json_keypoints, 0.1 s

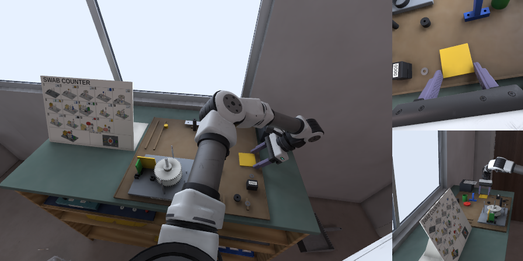R 570 -410 24, 28 55 -79, 90 -44 1, 67. Base. Head -20 43. Camera 248 -28 596, 68 -25 -69, -34 -94 0
{"arm": {"points": [536.6, -475.9, 119.0, 530.9, -390.8, 24.0, 608.7, -429.2, 24.6]}, "base": [0.0, 0.0, 0.000], "head": [-0.350, 0.758]}

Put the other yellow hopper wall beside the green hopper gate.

{"arm": {"points": [536.6, -475.8, 126.1, 535.4, -393.0, 31.1, 604.2, -427.0, 31.6]}, "base": [-0.1, 0.0, 0.000], "head": [-0.352, 0.758]}
